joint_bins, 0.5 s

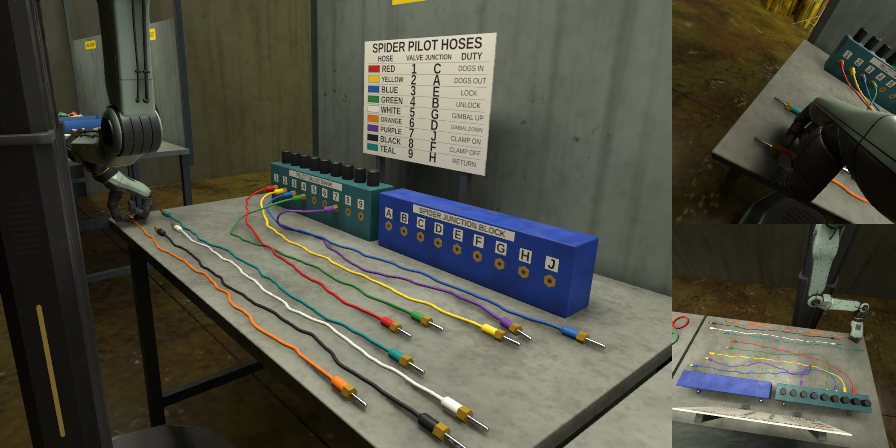R joints -111 -2 87 -35 -84 104, 45 413 2, -8 12 -99, 97 24 -5, 2, tips 23 40 128, 25 69 130, 8 53 79, -13 49 72. Torso joints 813. Base. Camera 62 -1089 415, 36 89 -29, 93 -38 0

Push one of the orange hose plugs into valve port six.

128 125 151 129 113 115 0 128 128 128 128 128 128 128 128 127 128 129 126 128 128 128 128
